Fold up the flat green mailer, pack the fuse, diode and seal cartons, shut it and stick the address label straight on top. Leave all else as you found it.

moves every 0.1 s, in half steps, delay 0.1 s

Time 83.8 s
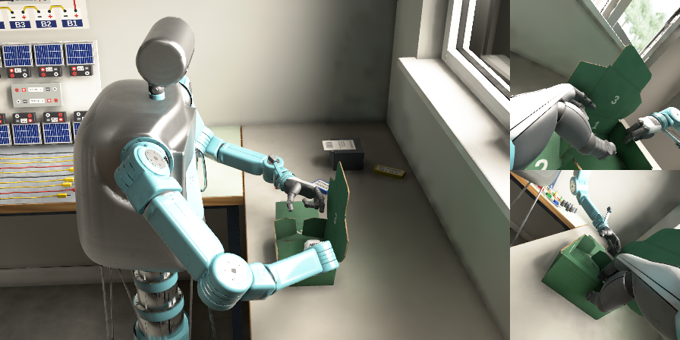C529 R533761584502596528505472596000t516540622i517557623m506545563e481705503 L532745635494517402400497506050t515498624i516409626m507457574e447727714

Rt502520491i503479490 L474522505500484500500
Rt502516493i502482493 L480528501500488500500
Rt502514495i502485494 L494528496
Rt502512496i502486495 L502526494
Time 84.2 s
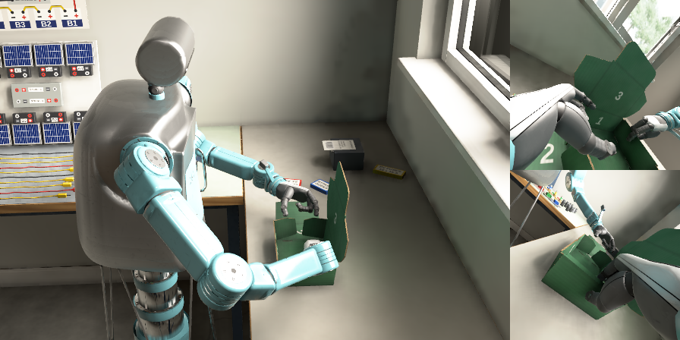C529 R533761584502596528505472596000t515540622i516558624m506545563e481705503 L529750636502517402400498497050t515498624i516409626m507457574e440728713

Rt501511496i502487495 L502522496
Rt501510496i501488495 L502518498
Ri501489496 L502516500
Rt501509497 L502516500
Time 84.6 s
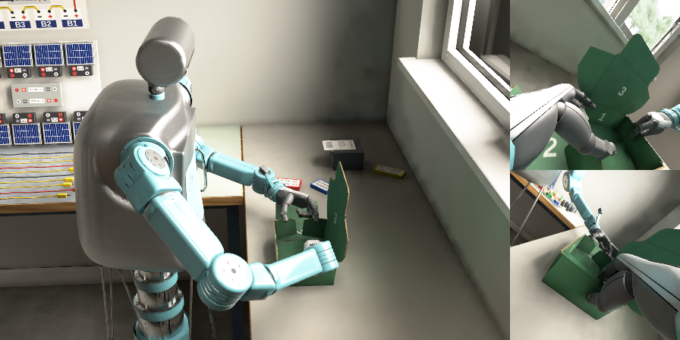C529 R533761584502596528504472596000t515539622i516558624m506545563e480705503 L529754635502517402400498497050t515498624i516409626m507457574e439731709

L502516500
Ri502490496 L502516500i499500500
L502518500t497499501
Rt501508497i502490497 L502518500
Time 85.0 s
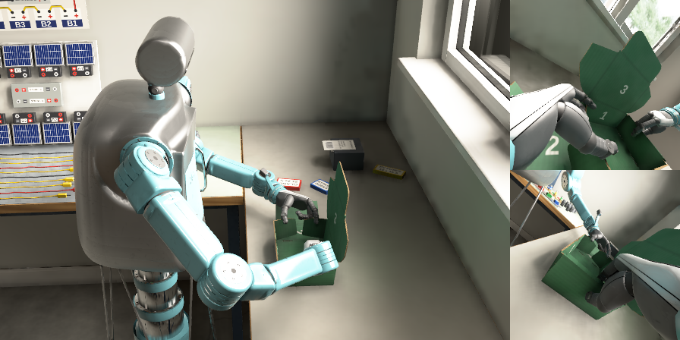C529 R533761584503596528504472596000t515539622i516558624m506545562e481705503 L529756635502517401400498497051t518498624i517409626m507457574e439732707

R502520498 L500518500t495496500i497501499
R502522498 L500520500t495496500i497501500
Lt496491500i498507500m500500498
R502524498 Lt496484500i498514500m500500497
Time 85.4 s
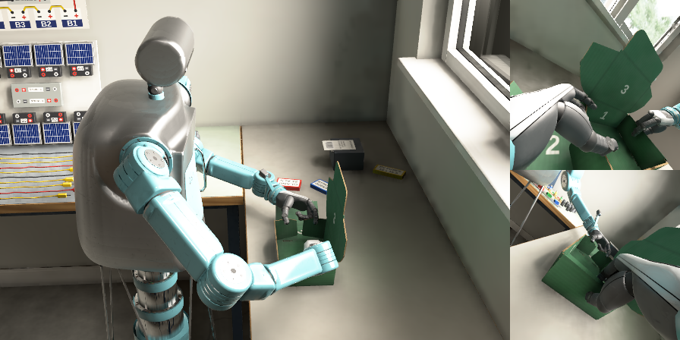C529 R533762584503596528504471596000t516539622i517558624m506545562e481705503 L529756635502517402400499497046t521495625i518411626m507457574e439732706

Lt495484499i498515499m500500497
R500526498 Lt495485498i498513498m500500497
Lt495488497i498512497m500500497
Lt495494499i498506499m500500497
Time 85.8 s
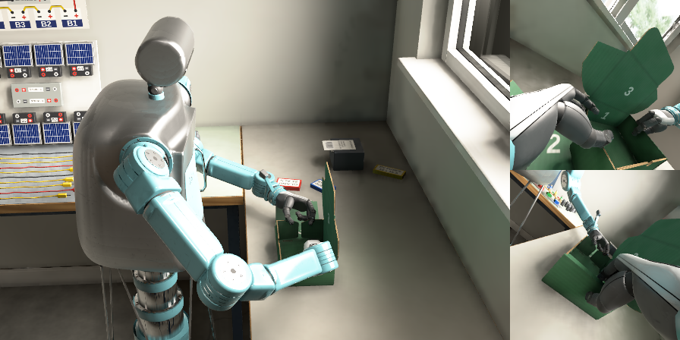C529 R533762584503596528504471596000t516539622i517558624m506545562e481706503 L529757635502518402400499497025t521481624i518425626m507456571e439732706

Lt495500500i498500500m500500497
Lt494504501i498495501m500500497
Lt494505501i498494501
R502526498 Lt495505500i498494500
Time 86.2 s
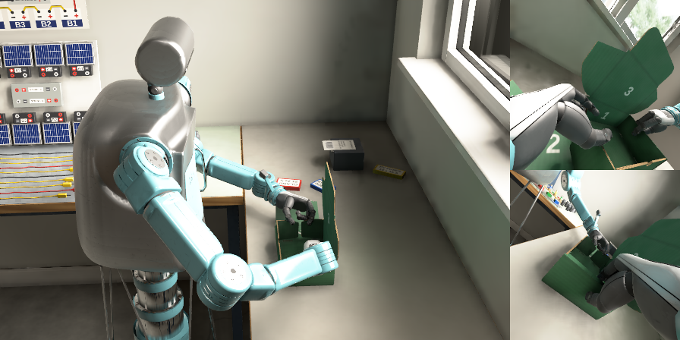C529 R533762584503596528504471596000t516539622i517558624m506545563e480706503 L529757635502517402400498497021t521478624i517429625m507456567e439733706

Lm500500501
Lt495504500i498495500m500500503
Lm500500504
Li498495500
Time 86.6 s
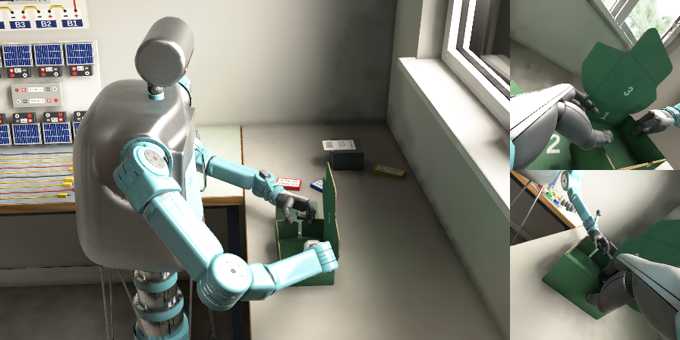C529 R533762584503596528504471596000t516539622i517558624m506545563e481706504 L529757635502517402400499497025t521482624i517426625m507457568e439732706

Lt495503500m500500503
Rt501506498i501492497
R500528498t500504499i500494498
R500532500t500502500i500496499 Lm500500501
Rt500501500i500499500
R500532500t500501500i500501500m500500501 Lm500500501
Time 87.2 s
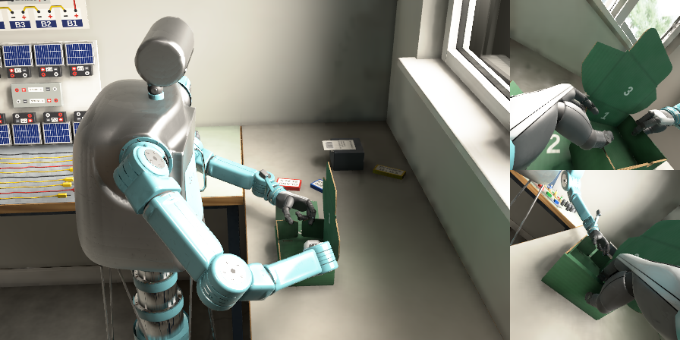C529 R533762584503596529504471596000t515538622i516558624m506546562e481706504 L529757635502518402400499497026t521482624i517425625m507457571e439732706

Rt500500499i500502500m500500501 Lt494504500
hold
hold
Ri500499500
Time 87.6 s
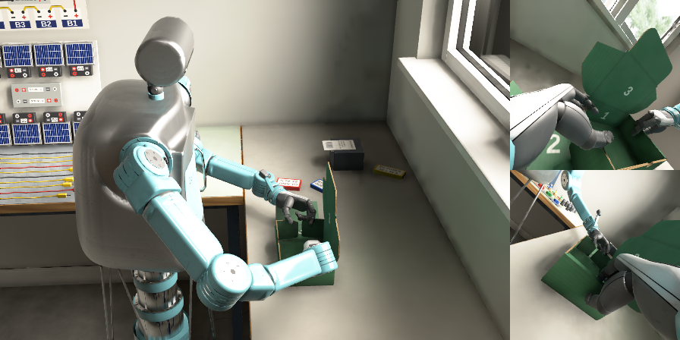C529 R533762584504596529504471596002t515536622i516560624m506546561e480706504 L529757635502517402400499497027t521482624i517425625m507457572e439732706

R500528498
Rm500499502
Rt500494503i499503502m500497514 Lm500500501
R500524500494492506500t500493503i499500502m500497513 L502512498i498495500
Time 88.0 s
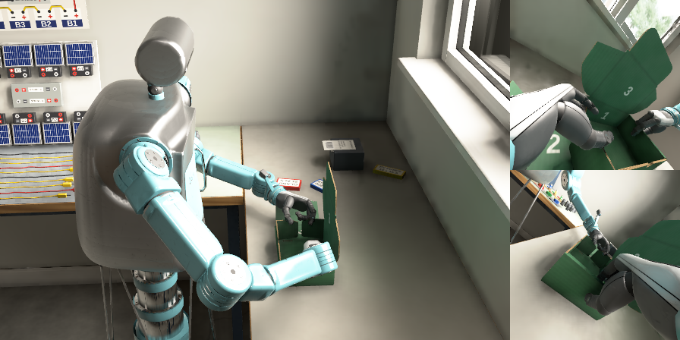C529 R533762584504596529504471596002t515536622i516559624m506546561e480706504 L529757635502517402400499497027t521483624i517425625m507457572e439732706

R500520504492484506500i499499501 L502508494m499500502
R498520508494486504500i500494500 L502506492t495507500i498492500
R498518506i501493500 L502502492t495504500i498496500
Ri501493500 L500496494t494510500i498490500
